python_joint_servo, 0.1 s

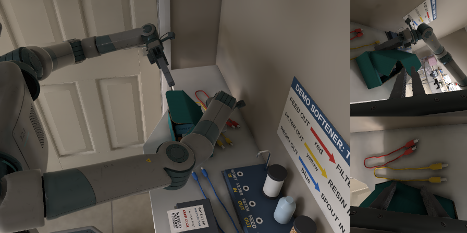R joints 76 -10 -87 45 -85 61 49, 695 249 54, 0 47 -88, 0 -88 -47, 72. L joints 21 62 -11 93 131 -76 -2, 558 365 215, 19 -93 -32, -27 -36 89, 14. Torso joints 758. Base. Camera 396 -635 978, 13 72 -68, 98 -18 0
right.servo_j([1.334, -0.176, -1.527, 0.781, -1.482, 1.069, 0.863])
right.gripper.move(0.072)
left.servo_j([0.362, 1.089, -0.189, 1.621, 2.290, -1.331, -0.026])
left.gripper.move(0.014)
torso.move(0.758)
base.move(0.000, 0.000, 0.000)

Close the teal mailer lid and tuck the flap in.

left.servo_j([0.506, 1.130, -0.249, 1.737, 2.070, -1.360, -0.101])
